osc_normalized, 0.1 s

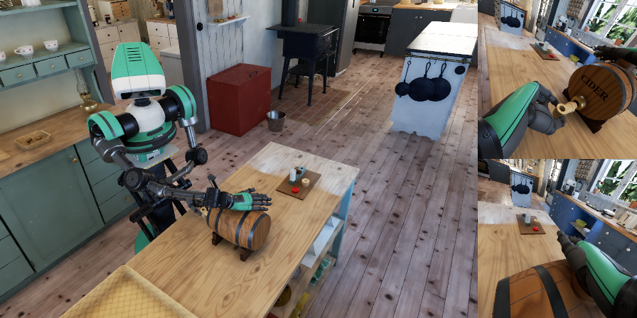R 641 25 938, -18 35 -92, 55 81 20, 28, tips 56 103 73, 27 140 101, 5 153 102, -18 145 97, -40 123 85. L 457 -53 865, 85 -13 -51, -16 -99 -1, 9, tips 16 -30 124, 16 -64 125, 6 -45 63, -10 -42 56, -22 -42 51. Base. Camera 1286 -674 1809, -58 60 -55, 74 67 -4

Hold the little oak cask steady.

[0.000, 0.000, 0.000, 0.000, 0.000, 0.000, 0.40, 0.000, 0.000, 0.000, 0.000, 0.000, 0.000, 0.000, 0.000, 0.000, 0.000, 0.000, 0.000, 0.000, 0.000, 0.000, 0.022, 0.005, 0.002, 0.000, 0.000, 0.000, 1.00, 0.000, 0.000, 0.000, 0.000, 0.000, 0.000, 0.000, 0.000, 0.000, 0.000, 0.000, 0.000, 0.000, 0.000, 0.000, 0.000, 0.000, 0.000]
